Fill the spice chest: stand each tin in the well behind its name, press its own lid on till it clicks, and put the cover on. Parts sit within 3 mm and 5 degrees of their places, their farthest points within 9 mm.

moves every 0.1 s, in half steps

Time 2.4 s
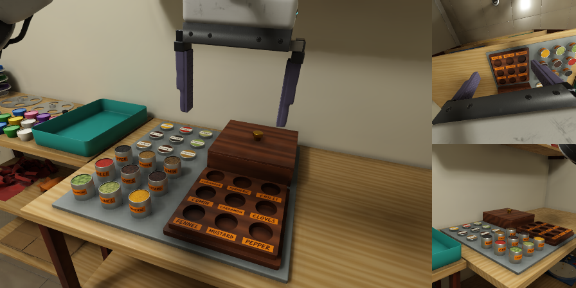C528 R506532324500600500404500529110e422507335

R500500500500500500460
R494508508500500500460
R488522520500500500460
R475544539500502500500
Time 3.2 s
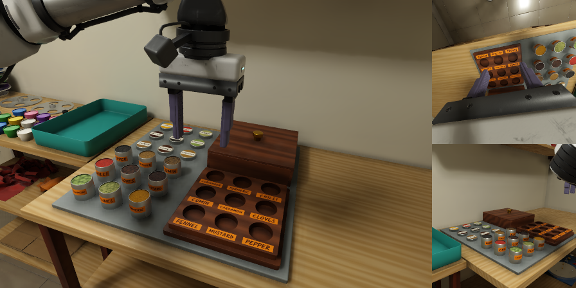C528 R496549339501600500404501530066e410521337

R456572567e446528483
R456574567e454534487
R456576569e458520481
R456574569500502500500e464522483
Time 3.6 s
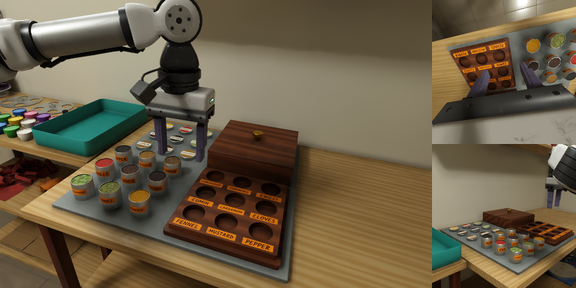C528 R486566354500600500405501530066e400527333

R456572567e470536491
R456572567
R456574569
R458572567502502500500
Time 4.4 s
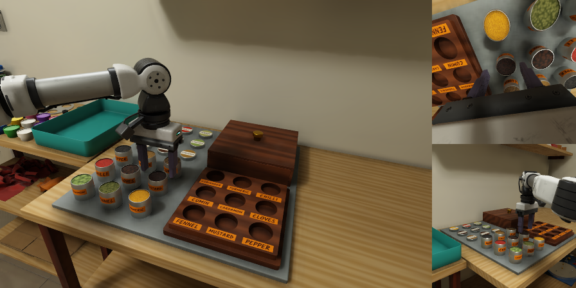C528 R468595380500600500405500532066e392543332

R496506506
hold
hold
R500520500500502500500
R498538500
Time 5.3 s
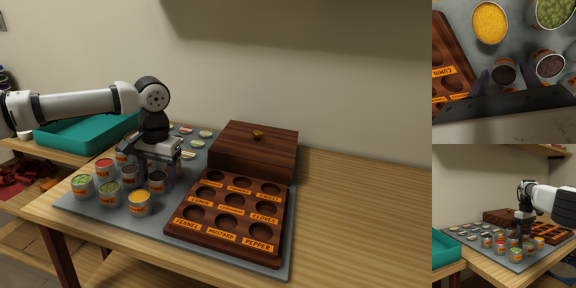C528 R467604380500600500406500533066e391548332

R500500500
R500500500500500500464
hold
hold
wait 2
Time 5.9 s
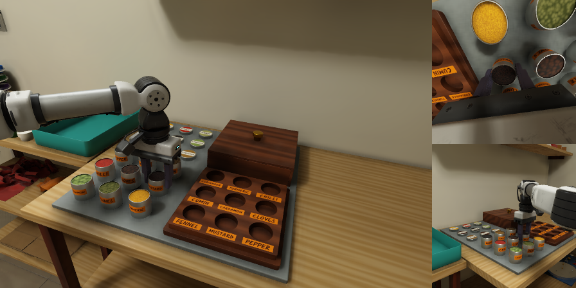C528 R467604380500600500406500533047e391548332

hold
hold
hold
R506480494
R516460486
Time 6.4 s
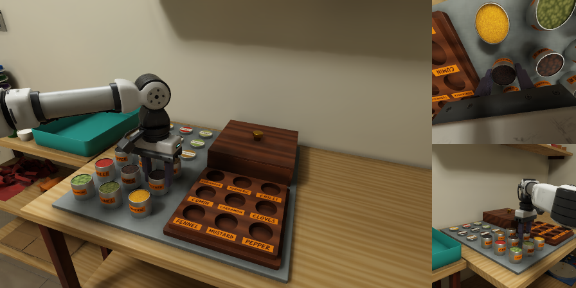C528 R468601380500600500406500533046e391547332

R541452467
R567458448
R581472436
R586488432
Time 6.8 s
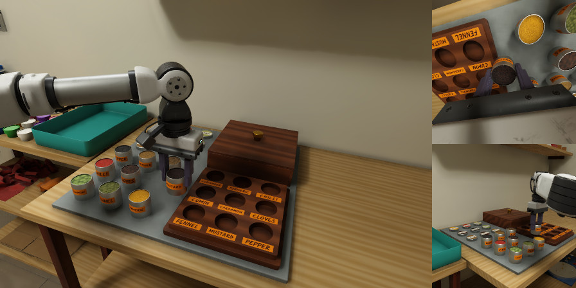C528 R483594368500600500406500533046e397542336

R588496430
R588500430
R586502432
R579506438
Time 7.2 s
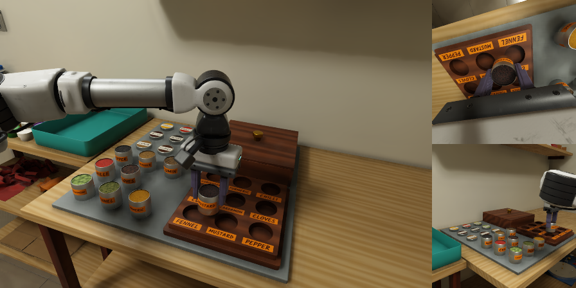C528 R502594354500600500406500533046e411539343

R557508455
R535508471
R516506486500500500500
hold
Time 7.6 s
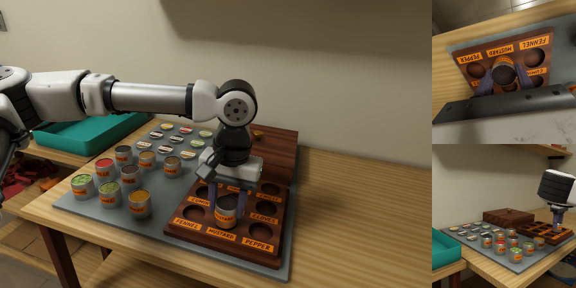C528 R509595348500600500406500533046e419539346

hold
hold
hold
R502502502
R504504504
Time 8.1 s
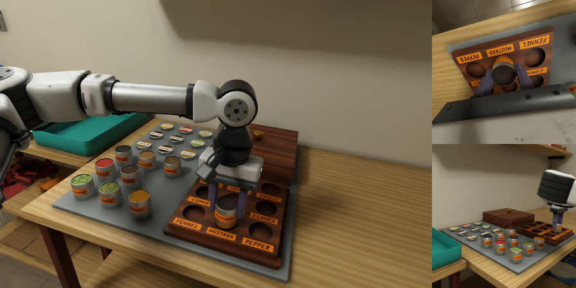C528 R509596349500600500406500533046e419539346

R502506502
R500510500
R500512500
R500510500
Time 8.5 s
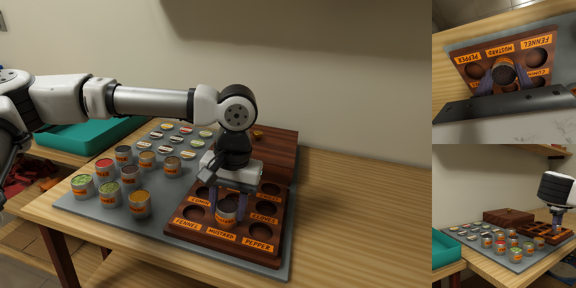C528 R509598349500600500406500533046e419540347

R500510500
R500512500
R500512500
R500508500
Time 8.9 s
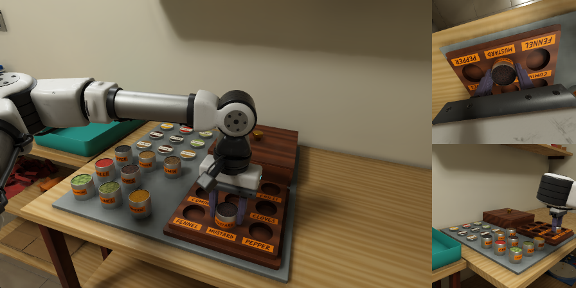C528 R509600349500600500406500533046e419541347

hold
hold
R500502500500500500519
hold
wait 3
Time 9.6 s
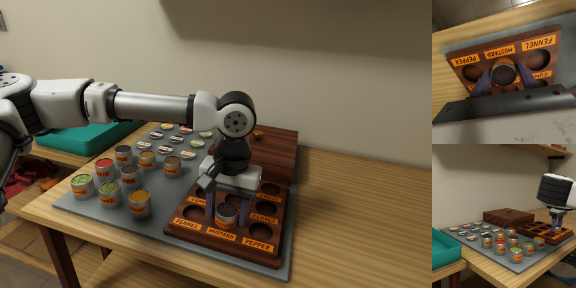C528 R509601349500600500406500533064e419541347

hold
hold
hold
R500480500
R500460502
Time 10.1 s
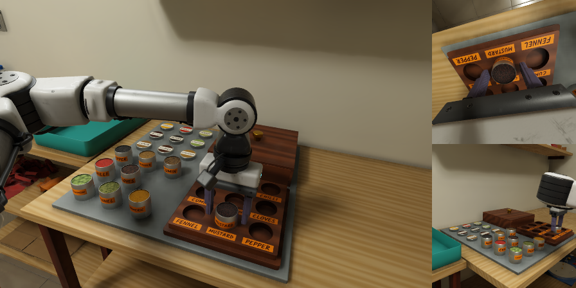C528 R509599349500600500406500533065e419540347

R496444506
R488438516
R471452541
R454474569
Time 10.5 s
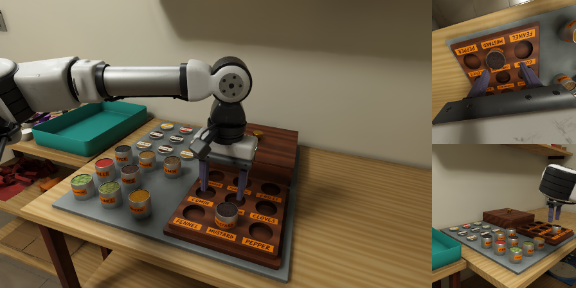C528 R505587355500600500406500533065e417535345

R446490583
R444498585
R442502585
R442502583
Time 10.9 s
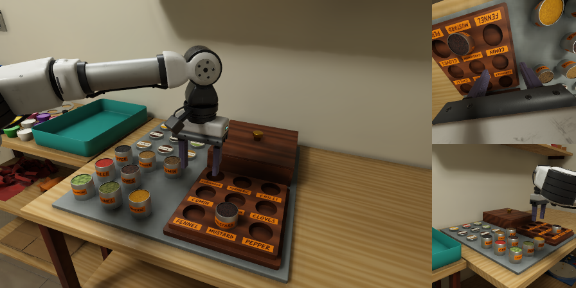C528 R494586371500600500406500533065e409537342

R444502585
R444502585
R444504583
R446508579
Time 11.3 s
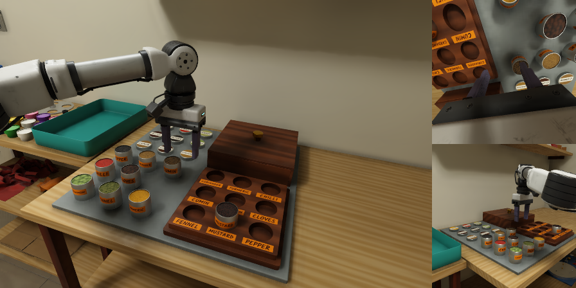C528 R481587390500600500406500533065e406539341

R459522561
R475534539
R490538520
R498532506
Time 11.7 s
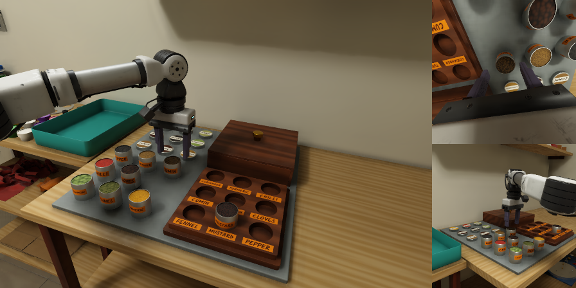C528 R474594399500600500406500533065e406543341

R500518500
hold
hold
R498506500
R494514500
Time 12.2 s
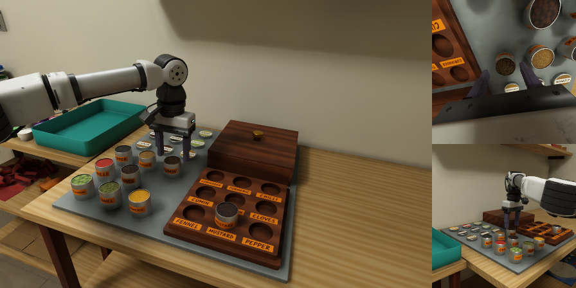C528 R474595399500600500406500533065e405544341

R494528500
R498536500
R500532500
R500522500
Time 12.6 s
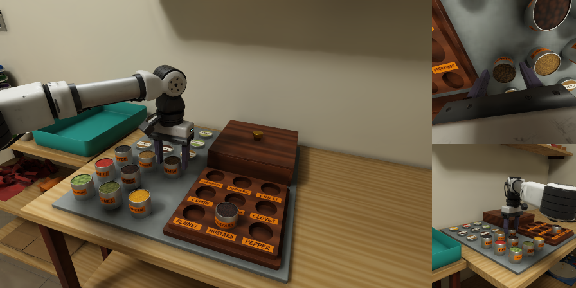C528 R473602399500600500406500533065e405547341

R500512500
hold
hold
R500498500500500498464
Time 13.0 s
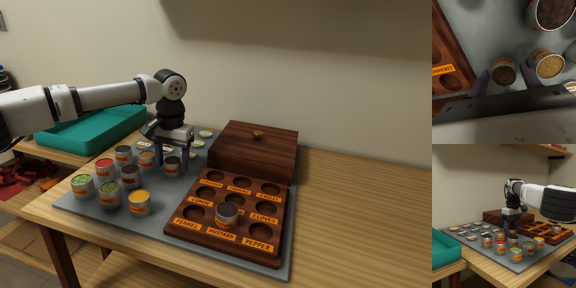C528 R473604399500600500406500533065e405548341

hold
hold
hold
hold
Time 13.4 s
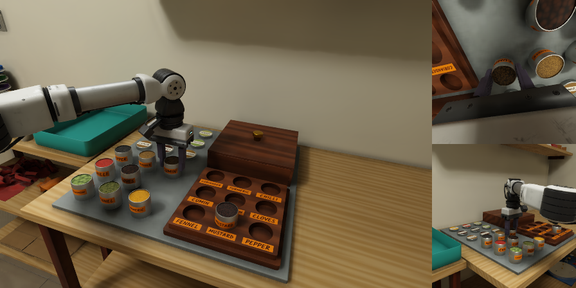C528 R473604399501600500406501533047e404548341

hold
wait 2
R502482496
R510464488
R529454467
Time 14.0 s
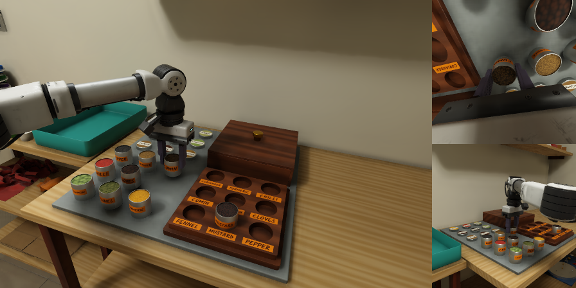C528 R474600398501600500406501533046e404546341

R549458443
R564474429
R568492424
R568500424
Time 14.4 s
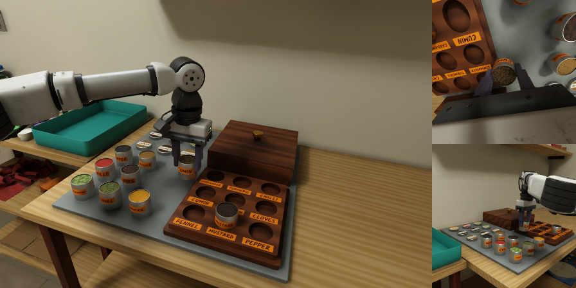C528 R487594384501600501406500533046e407542342

R562502431498500500500
R545504449
R529506469
R514504484
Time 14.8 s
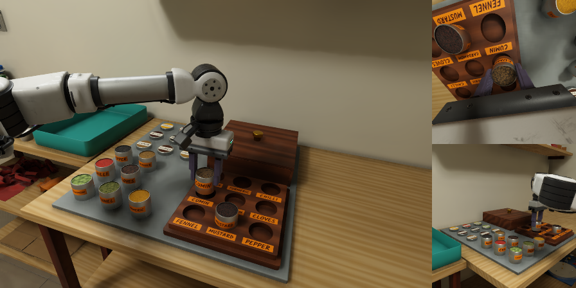C528 R498595373501600500406501533046e412542344

hold
hold
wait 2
R498502500
R496506500
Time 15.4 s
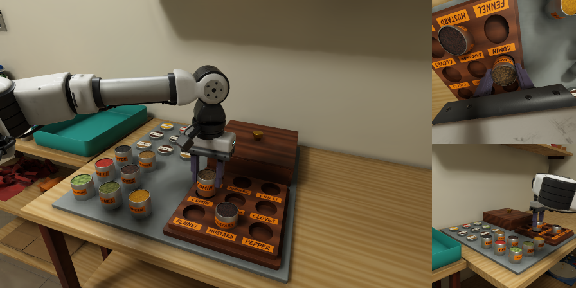C528 R498595372501600500406501533046e412542344

R498510500
R500510500
R500512500
R500512500
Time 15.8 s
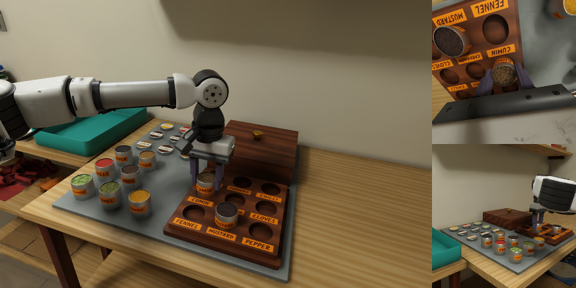C528 R498598372501600500406501533046e412543344

R500512500
R500510500
R500510500
hold
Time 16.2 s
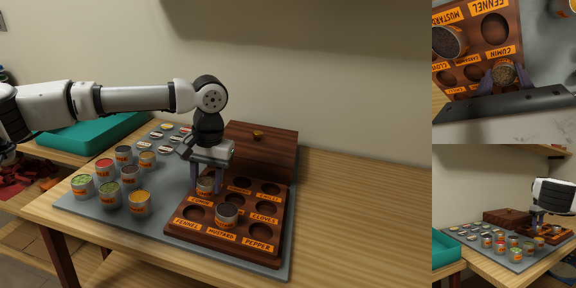C528 R498600372501600500406501533046e412544344

hold
R500500500
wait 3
R500500500500500500519
hold
hold
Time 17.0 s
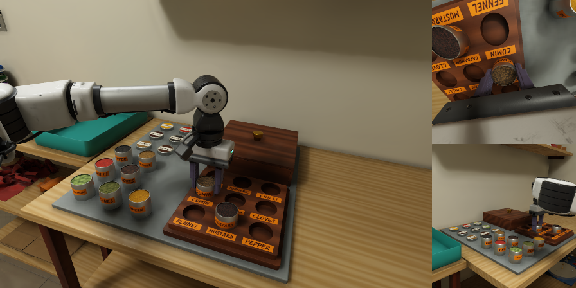C528 R498600372501600500406501533046e412544344

hold
hold
hold
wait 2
R500482500
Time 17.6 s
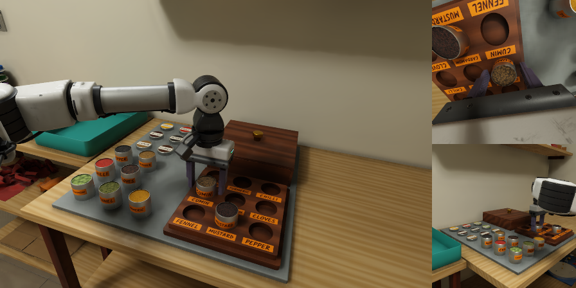C528 R498600372501600500406501533065e412544344

R498464500
R492448498
R482442494
R450454487
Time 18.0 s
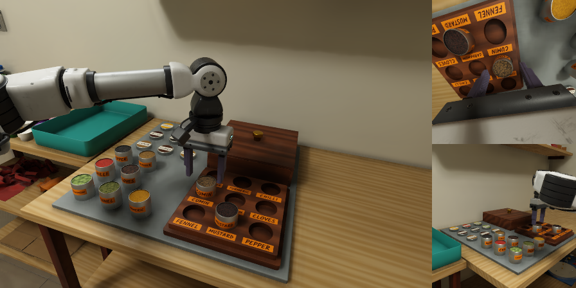C528 R497591372501600500406501533065e410539343

R420474480
R403488476
R401496472500500502500
R403504472
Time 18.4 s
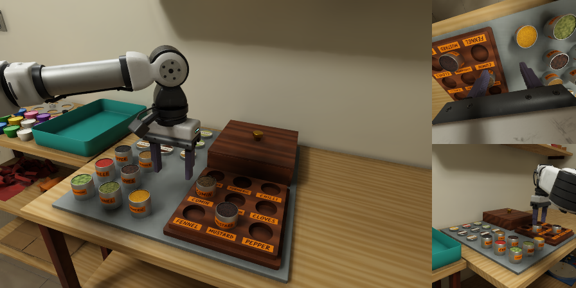C528 R477586366501600500406500533065e394539332

R409510476
R428522482
R456534489
R480538494
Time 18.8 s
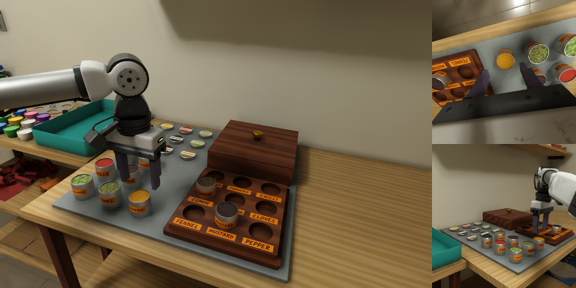C528 R461591362500600500406500533065e381543321

R494534498
R500518500
R500506500
hold
hold
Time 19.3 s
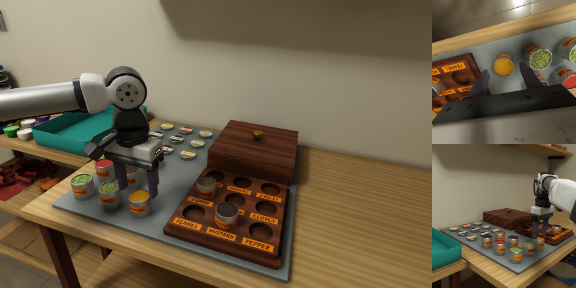C528 R461595361500600500406500533065e381545321

R502520500
R502540500
R502542502
R502532502
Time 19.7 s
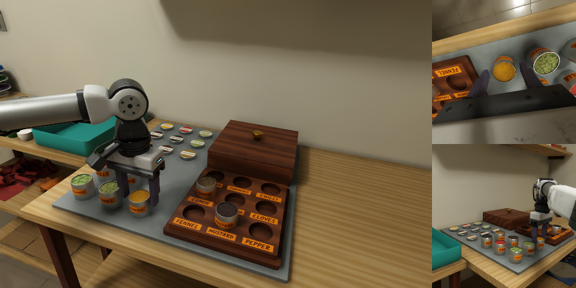C528 R461601361500600500406500533065e381548321

R500518500
hold
hold
R500500500500500500464
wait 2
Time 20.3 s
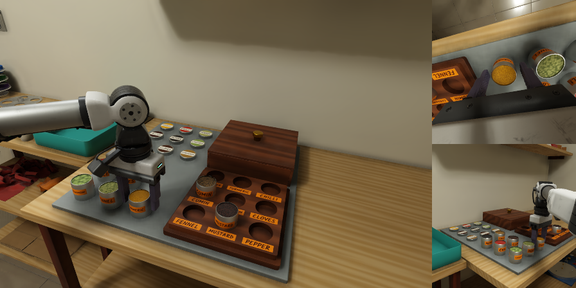C528 R461604361500600500406500533065e380549321

hold
hold
hold
hold
hold
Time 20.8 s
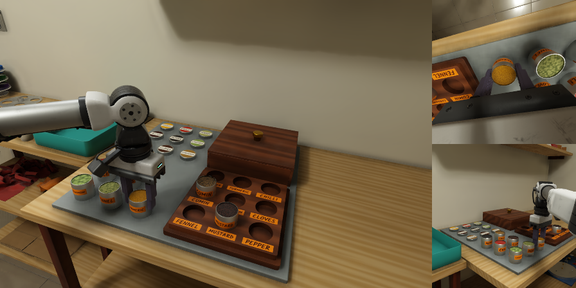C528 R461604361500600500406500533046e380549321

R502480500
R510456502
R532436511
R554428519
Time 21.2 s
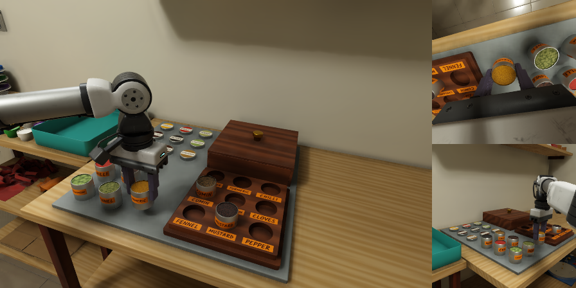C528 R462598362500600500406500533046e383545323

R575438526
R591456530
R599474534
R601486534
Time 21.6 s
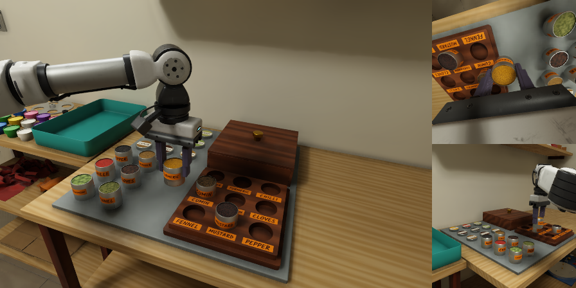C528 R480586368500600500406500533046e400538336

R603494536
R603500536
R603506536
R601514534
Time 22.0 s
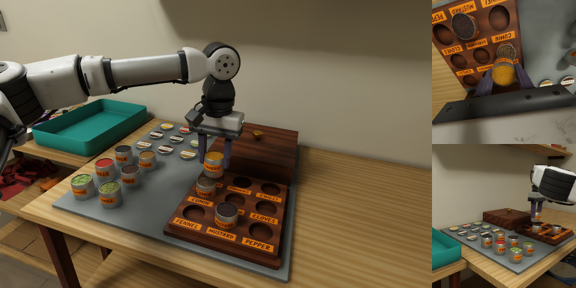C528 R505585377500600499406500533046e421537347

R591530532
R575544528
R546544517
R520536508
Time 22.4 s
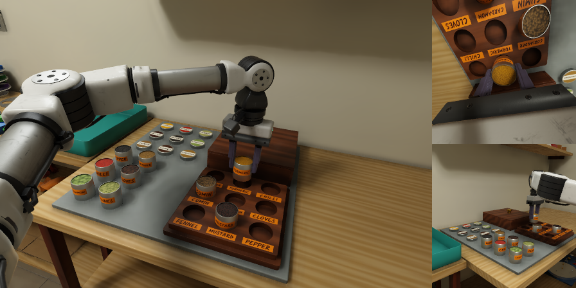C528 R521593383499600500406500533046e437540351

R504520504
R500508500
R498502500
hold
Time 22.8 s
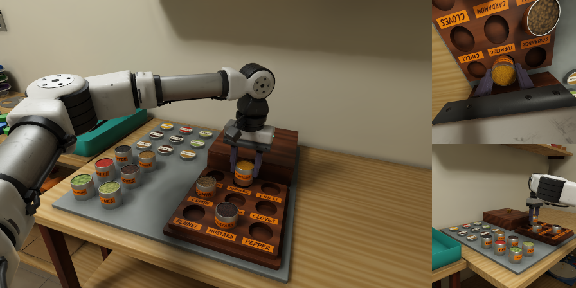C528 R522595384500600500406500533046e437542352

hold
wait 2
R498502502
R498506502
R498510502
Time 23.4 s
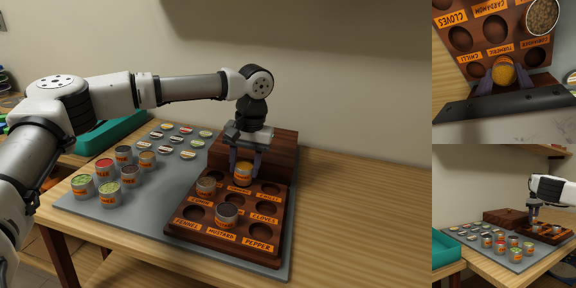C528 R521596384500600500406500533046e437542352

R500510500
R500510500
R500512500
R500512500
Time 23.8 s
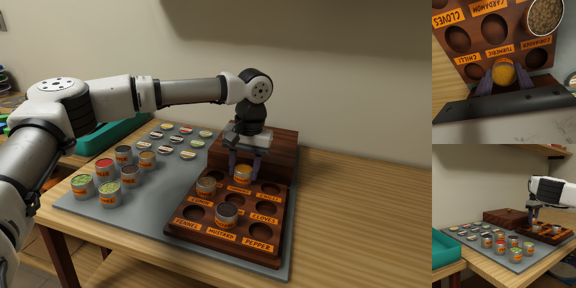C528 R521598384500600500406500533046e437543352

R500510500
R500510500
R500508500
hold
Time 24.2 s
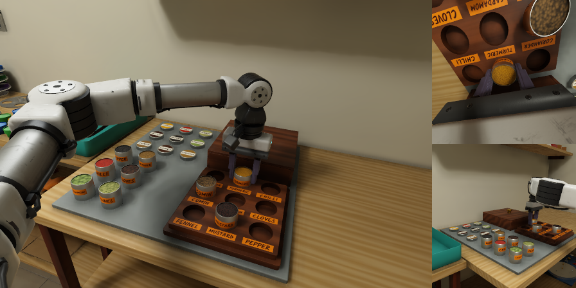C528 R521600384500600500406500533046e437544352

hold
R500500500500500500520
hold
hold
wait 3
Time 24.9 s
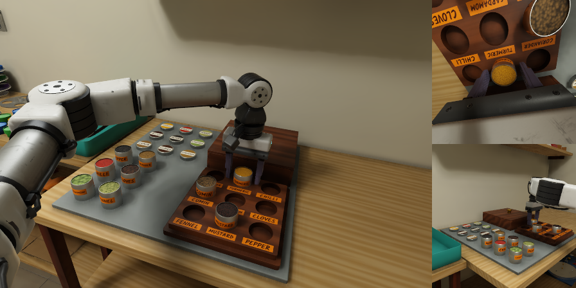C528 R521600384500600500406500533066e437544352

hold
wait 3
R500480500
R498456500
R484432502
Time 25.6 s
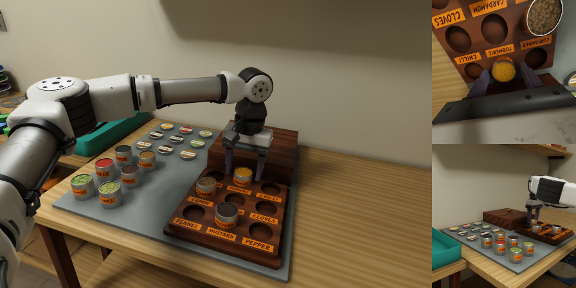C528 R521596384500600500406500533066e437542351

R464424501
R434446504
R406478506
R392496508
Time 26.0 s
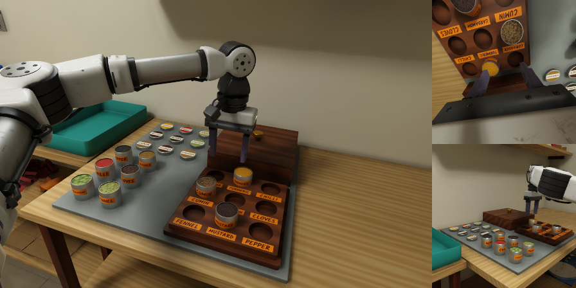C528 R510585384500600500406500533066e426537348

R390500505
R390500505
R388500505
R388502507
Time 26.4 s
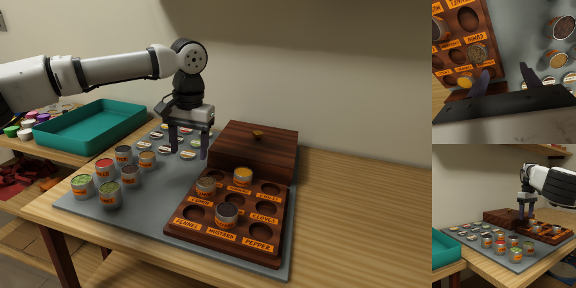C528 R486585385500600500406500533066e406538340

R390504507
R390508507
R392512506
R404524506
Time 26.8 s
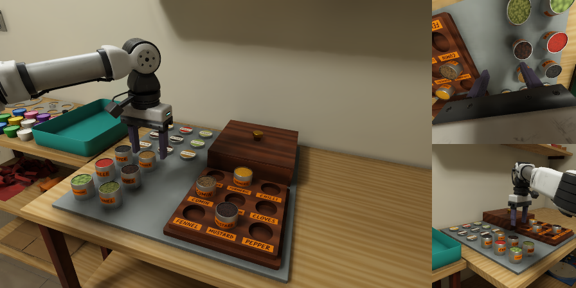C528 R459586386500600500406500533066e390540329

R422536506500500500500
R456542503
R486538500
R500522500
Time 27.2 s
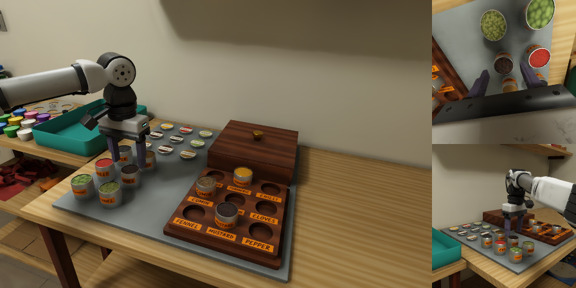C528 R448594387500600500406500533066e384545324

hold
hold
hold
R500520500
